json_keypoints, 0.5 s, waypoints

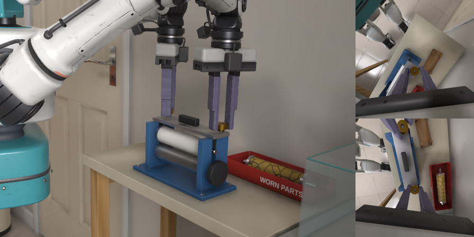R 492 -161 972, 0 0 -100, 100 -5 0, 27. L 442 16 970, 0 0 -100, 56 83 0, 37. Base. Camera -11 -968 1201, 43 87 -23, 90 -43 3
{"right": {"points": [491.6, -160.8, 1091.7, 468.1, -159.3, 971.7, 515.0, -161.7, 971.7]}, "left": {"points": [442.5, 15.9, 1090.3, 458.0, 39.9, 970.3, 426.4, -7.4, 970.3]}, "base": [0.0, 0.0, 0.000]}

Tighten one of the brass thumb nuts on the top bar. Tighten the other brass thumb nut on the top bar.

{"right": {"points": [492.0, -161.8, 1090.4, 463.4, -160.9, 970.4, 520.3, -162.3, 970.3]}, "left": {"points": [442.6, 15.8, 1090.0, 457.4, 40.2, 970.0, 427.0, -7.9, 969.9]}}
